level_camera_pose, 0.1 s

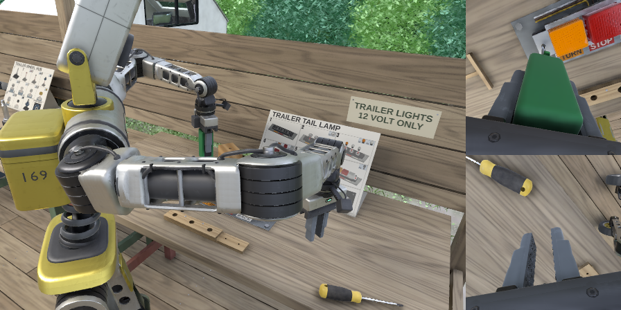R 209 509 624, 1 100 -1, -87 0 -50, 19. L -79 492 1058, 0 100 0, 41 0 -91, 42. Base. Camera 1514, 1 44 90, 100 -3 0
R552627406501600499413500450019 L480623514500600500541500409042 B500500500

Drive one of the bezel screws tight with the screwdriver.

L480624514500600500541500409001
